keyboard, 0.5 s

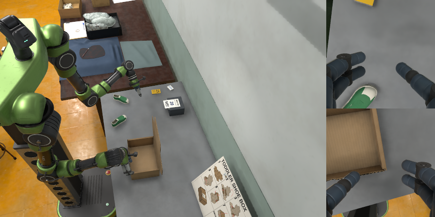R -152 1289 632, 29 96 -5, 9 -8 -99, 59, tips 0 -39 146, 12 38 146, -12 38 146. L -145 1343 1261, 20 97 12, 37 4 -93, 43, tips 0 31 145, 12 -30 147, -12 -29 147. Base. Camera 1444, 2 77 64, 100 -3 0

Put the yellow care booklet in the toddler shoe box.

R> w2 L> f1 w2 B 31 131 -7.7
